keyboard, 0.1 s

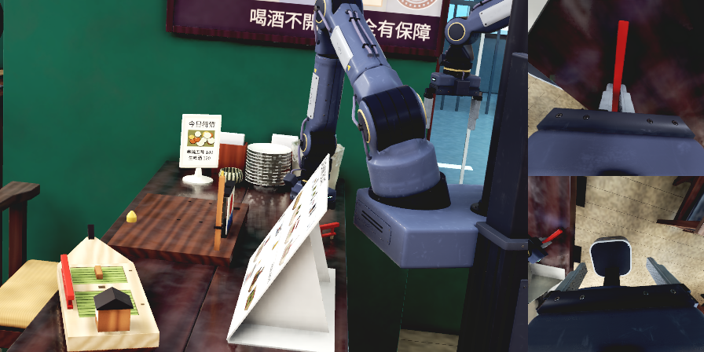R 482 374 2024, 0 100 0, 97 0 25, 110. L 164 655 1951, 0 100 -1, -64 0 77, 11. Base. Camera 1433, 2 26 97, 100 -8 0

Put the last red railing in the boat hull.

L> r13 s1 i1 x11
